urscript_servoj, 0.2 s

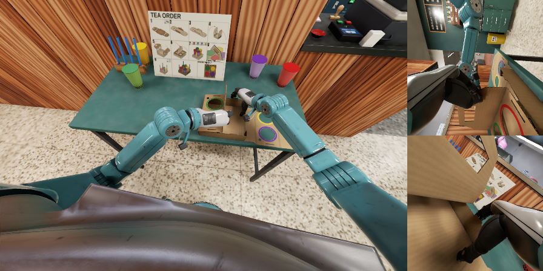R joints 49 18 -46 75 34 -38 5, 643 -58 33, 28 18 -94, 79 51 34, 87, tips 15 -6 124, 21 96 125, 4 96 126. L joints 21 20 -35 123 35 -47 -51, 475 1 129, 72 -25 -65, -1 93 -36, 0, tips 14 -39 124, 21 -48 125, 3 -52 125. Torso joints 274. Base. Camera 146 14 533, 50 10 -86, 20 -98 0
servoj([0.8533, 0.3054, -0.8095, 1.3150, 0.5972, -0.6697, 0.0946]) # right
rq_move(24) # right
set_thumb([0.015, -0.006, 0.124]) # right
set_index([0.021, 0.096, 0.125]) # right
set_middle([0.004, 0.096, 0.126]) # right
servoj([0.3727, 0.3494, -0.6108, 2.1411, 0.6049, -0.8156, -0.8983]) # left
rq_move(255) # left
set_thumb([0.014, -0.039, 0.124]) # left
set_index([0.021, -0.048, 0.125]) # left
set_middle([0.003, -0.052, 0.125]) # left
set_torso([0.274])
set_base([0.000, 0.000, 0.0000])

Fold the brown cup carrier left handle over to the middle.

servoj([0.8439, 0.3074, -0.8112, 1.3067, 0.5978, -0.6491, 0.0875]) # right
rq_move(12) # right
set_thumb([0.016, -0.010, 0.122]) # right
servoj([0.3717, 0.3478, -0.6139, 2.1302, 0.6086, -0.8110, -0.9005]) # left
set_thumb([0.023, -0.075, 0.104]) # left
set_index([0.018, -0.022, 0.110]) # left
set_middle([0.006, -0.035, 0.114]) # left
